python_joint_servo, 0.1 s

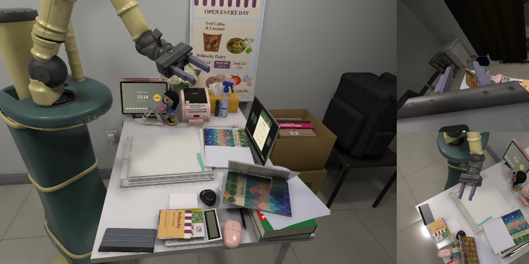R joints -44 19 -7 133 -131 57 2, 546 200 442, 98 -5 -18, -12 -92 -37, 49. Torso joints 722. Camera 933 -326 670, -49 68 -55, 79 61 5
arm.servo_j([-0.773, 0.325, -0.121, 2.320, -2.290, 1.000, 0.036])
arm.gripper.move(0.049)
torso.move(0.722)

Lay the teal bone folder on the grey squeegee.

arm.servo_j([-0.820, 0.413, -0.089, 2.279, -2.108, 0.980, -0.019])
arm.gripper.move(0.044)
